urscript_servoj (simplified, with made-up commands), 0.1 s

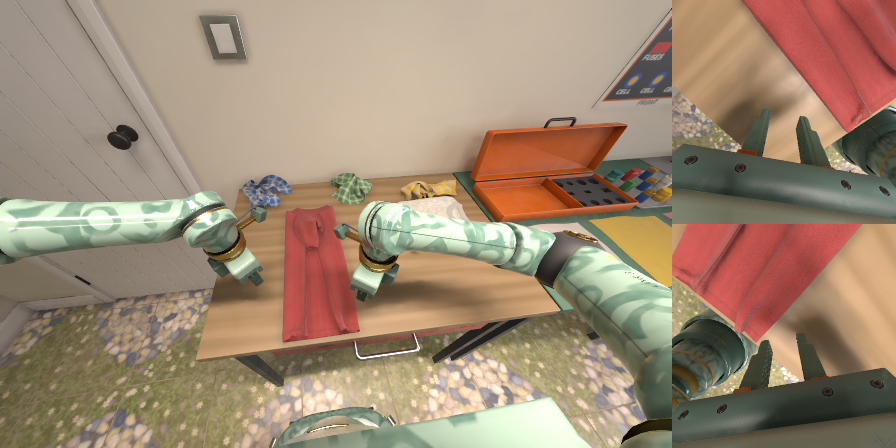R joints 63 35 -73 122 104 -119 65, 373 -108 875, 0 7 -100, 82 -57 -4, 32. L joints 97 40 -109 114 -126 80 0, 440 144 883, 9 -8 -99, -81 -58 -3, 33. Torso joints 313. Base. Head -8 48. Camera 154 -11 1348, 66 -9 -74, -14 -99 0
right: servoj([1.0989, 0.6150, -1.2758, 2.1274, 1.8222, -2.0779, 1.1394])
right: rq_move(182)
left: servoj([1.6935, 0.6925, -1.8945, 1.9954, -2.1937, 1.3904, 0.0067])
left: rq_move(178)
set_torso([0.313])
set_base([0.000, 0.000, 0.0000])
set_head([-0.1386, 0.8365])

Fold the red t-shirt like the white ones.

right: servoj([1.0804, 0.6050, -1.2825, 2.1425, 1.8074, -2.0866, 1.0167])
left: servoj([1.6907, 0.6597, -1.9190, 2.0420, -2.2078, 1.3823, -0.0567])
left: rq_move(185)
set_base([0.000, 0.000, 0.0001])
